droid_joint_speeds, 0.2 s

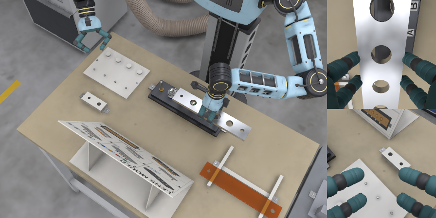R joints -1 48 9 114 81 -72 54, 490 -277 173, 48 57 -67, 77 -64 0, 37, tips 19 -26 111, 19 26 111, -19 26 111, -19 -26 111. L joints 47 49 -52 117 -114 104 -122, 419 199 124, 0 1 -100, -100 -5 0, 49, tips 19 32 130, 19 -33 131, -19 -33 131, -19 32 131. Torso joints 777. Base. Camera 992 407 1201, -39 -29 -87, -60 80 1

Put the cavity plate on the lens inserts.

[0.00, 0.00, 0.00, 0.00, 0.00, 0.00, 0.00, 0.67, 0.000, 0.000, 0.000, 0.000, 0.000, 0.000, 0.000, 0.000, 0.000, 0.000, 0.000, 0.000, 0.61, -0.47, -0.78, 0.00, 0.13, -0.10, 0.75, 0.69, 0.000, 0.000, 0.000, 0.000, 0.000, 0.000, 0.000, 0.000, 0.000, 0.000, 0.000, 0.000, 0.002, 0.000, 0.000, 0.00]
